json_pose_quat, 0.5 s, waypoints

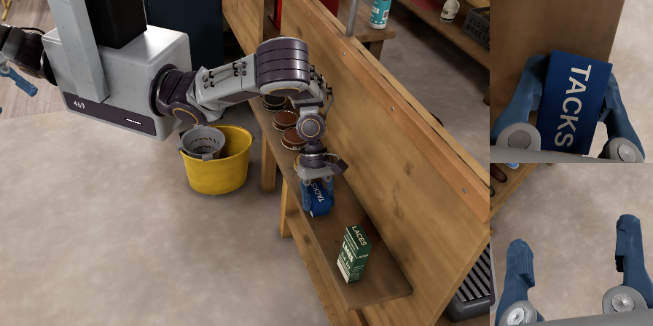R 244 -66 269, 7 69 -72, 99 1 11, 72. L 31 520 24, 39 32 -86, 64 -77 0, 39. Base. Camera 676 635 738, -66 -31 -68, -42 91 0
{"right": {"position": [0.244, -0.066, 0.269], "rotation": [0.230, -0.636, -0.674, -0.298], "gripper": 0.072}, "left": {"position": [0.031, 0.520, 0.024], "rotation": [0.088, -0.908, -0.328, -0.245], "gripper": 0.039}, "base": [0.000, 0.000, 0.000]}

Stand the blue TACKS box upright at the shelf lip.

{"left": {"position": [0.031, 0.519, 0.037], "rotation": [0.088, -0.908, -0.328, -0.244], "gripper": 0.031}}
